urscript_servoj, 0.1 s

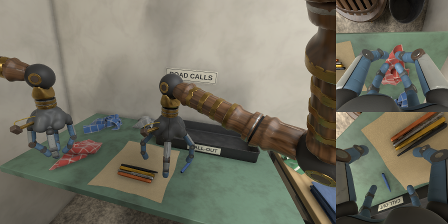R joints 51 41 -102 116 40 -102 53, 490 -72 83, 0 0 -100, 98 22 0, 152, tips 0 -89 179, 82 0 179, 0 83 179, -84 0 179. L joints 84 75 -131 133 49 -73 16, 378 338 89, 0 0 -100, -71 71 0, 31, tips 0 25 179, 25 0 179, 0 -25 179, -25 0 179. Torso joints 479. Base. Camera -42 -196 485, 90 22 -36, 26 -96 6
servoj([0.8839, 0.7104, -1.7860, 2.0250, 0.7067, -1.7775, 0.9198]) # right
rq_move(56) # right
set_thumb([0.000, -0.089, 0.179]) # right
set_index([0.082, 0.000, 0.179]) # right
set_middle([0.000, 0.083, 0.179]) # right
set_ring([-0.084, 0.000, 0.179]) # right
servoj([1.4578, 1.3131, -2.2821, 2.3235, 0.8622, -1.2805, 0.2855]) # left
rq_move(215) # left
set_thumb([0.000, 0.025, 0.179]) # left
set_index([0.025, 0.000, 0.179]) # left
set_middle([0.000, -0.025, 0.179]) # left
set_ring([-0.025, 0.000, 0.179]) # left
set_torso([0.479])
set_base([0.000, 0.000, 0.0000])

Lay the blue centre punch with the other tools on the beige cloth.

servoj([0.8990, 0.7285, -1.7840, 2.0177, 0.7228, -1.7658, 0.8763]) # right
rq_move(77) # right
set_thumb([0.000, -0.081, 0.179]) # right
set_index([0.070, 0.000, 0.179]) # right
set_middle([0.000, 0.072, 0.179]) # right
set_ring([-0.072, 0.000, 0.179]) # right
set_base([0.000, 0.000, 0.0004])
